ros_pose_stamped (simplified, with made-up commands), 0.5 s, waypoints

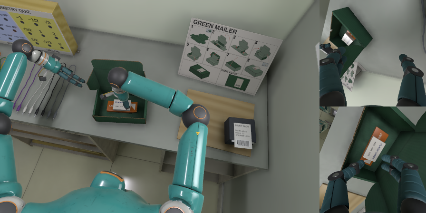R 523 -17 972, 14 8 -99, 86 49 16, 39, tips 0 -28 145, 12 28 146, -12 28 146. L 628 208 983, 0 -58 -82, 68 60 -42, 125, tips 0 72 146, 12 -70 147, -12 -70 146. Base. Camera 84 -167 1855, 42 -2 -91, 1 -100 3
right_pose: {position: {x: 0.5234, y: -0.0167, z: 0.9718}, orientation: {x: 0.500, y: 0.862, z: 0.069, w: 0.039}}
right_gripper: {position: 0.0387}
right_thumb: {thumb_x: 0.0000, thumb_y: -0.0278, thumb_z: 0.1447}
right_index: {index_x: 0.0115, index_y: 0.0280, index_z: 0.1459}
right_middle: {middle_x: -0.0115, middle_y: 0.0281, middle_z: 0.1459}
left_pose: {position: {x: 0.6276, y: 0.2075, z: 0.9826}, orientation: {x: 0.351, y: 0.886, z: -0.282, w: 0.111}}
left_gripper: {position: 0.1252}
left_thumb: {thumb_x: 0.0000, thumb_y: 0.0722, thumb_z: 0.1458}
left_index: {index_x: 0.0115, index_y: -0.0700, index_z: 0.1465}
left_middle: {middle_x: -0.0115, middle_y: -0.0703, middle_z: 0.1464}
base: {forward: 0.0000, left: 0.0000, turn_left: 0.000}

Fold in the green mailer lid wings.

right_pose: {position: {x: 0.5130, y: -0.0320, z: 0.9876}, orientation: {x: 0.243, y: 0.958, z: 0.130, w: 0.087}}
right_gripper: {position: 0.0439}
right_thumb: {thumb_x: 0.0000, thumb_y: -0.0309, thumb_z: 0.1456}
right_index: {index_x: 0.0115, index_y: 0.0305, index_z: 0.1470}
right_middle: {middle_x: -0.0115, middle_y: 0.0296, middle_z: 0.1470}
left_pose: {position: {x: 0.6275, y: 0.2073, z: 0.9824}, orientation: {x: 0.350, y: 0.887, z: -0.282, w: 0.111}}
left_gripper: {position: 0.1255}
left_thumb: {thumb_x: 0.0000, thumb_y: 0.0721, thumb_z: 0.1459}
left_index: {index_x: 0.0115, index_y: -0.0703, index_z: 0.1464}
left_middle: {middle_x: -0.0115, middle_y: -0.0707, middle_z: 0.1463}
base: {forward: -0.0001, left: 0.0001, turn_left: 0.000}
